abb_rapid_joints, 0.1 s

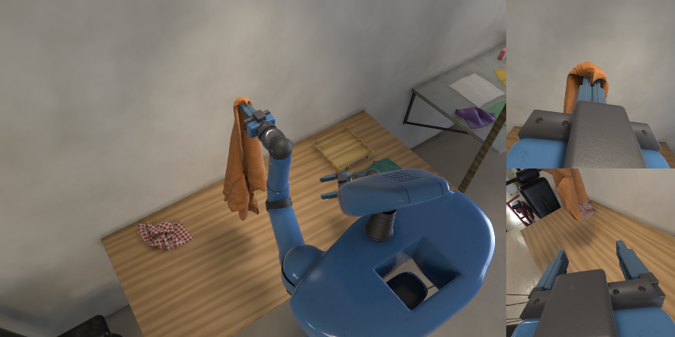R joints 32 5 114 69 -97 -62, 509 -238 1179, 54 76 -38, 82 -58 0, 86. L joints -22 71 117 -22 -95 -3, 625 80 1745, 100 -1 3, -1 -100 0, 5. Torso joints 837. Base. Camera -347 618 2741, 56 -32 -77, -53 -85 -3
T_ROB_R: MoveAbsJ [31.5,4.7,114.3,68.8,-97.3,-61.7], vmax, fine, tool0;
T_ROB_R: g_MoveTo 86.2;
T_ROB_L: MoveAbsJ [-22.3,71.1,116.9,-21.8,-95.5,-2.9], vmax, fine, tool0;
T_ROB_L: g_MoveTo 4.6;
Set_torso [836.8];
Set_base [0.0,0.0,0.0];

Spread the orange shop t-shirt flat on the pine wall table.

T_ROB_R: MoveAbsJ [31.4,4.6,114.4,68.7,-97.3,-61.6], vmax, fine, tool0;
T_ROB_L: MoveAbsJ [-22.1,71.1,117.1,-21.7,-95.5,-2.9], vmax, fine, tool0;
T_ROB_L: g_MoveTo 2.2;
Set_base [0.0,-0.2,0.0];
